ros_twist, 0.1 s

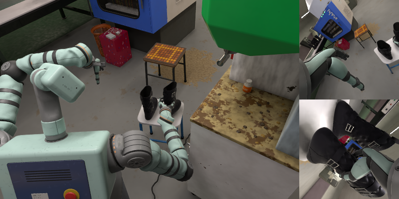R 684 -375 569, 76 -61 -22, 62 78 -3, 46, tips 13 15 105, 18 73 107, 4 73 106. L 570 -54 887, 0 0 -100, -100 0 0, 81, tips 13 10 103, 18 -89 104, 3 -89 105. Camera -232 -350 1509, 71 7 -71, 0 -100 -10

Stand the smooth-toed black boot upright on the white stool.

right_twist: {linear: {x: 0.000, y: 0.000, z: 0.000}, angular: {x: 0.00, y: 0.00, z: 0.00}}
right_gripper: {position: 0.031}
right_thumb: {thumb_x: 0.000, thumb_y: 0.000, thumb_z: 0.000}
right_index: {index_x: 0.000, index_y: 0.000, index_z: 0.000}
right_middle: {middle_x: 0.000, middle_y: 0.000, middle_z: 0.000}
left_twist: {linear: {x: 0.000, y: 0.000, z: 0.000}, angular: {x: 0.00, y: 0.00, z: 0.00}}
left_gripper: {position: 0.081}
left_thumb: {thumb_x: 0.000, thumb_y: 0.000, thumb_z: 0.000}
left_index: {index_x: 0.000, index_y: 0.000, index_z: 0.000}
left_middle: {middle_x: 0.000, middle_y: 0.000, middle_z: 0.000}
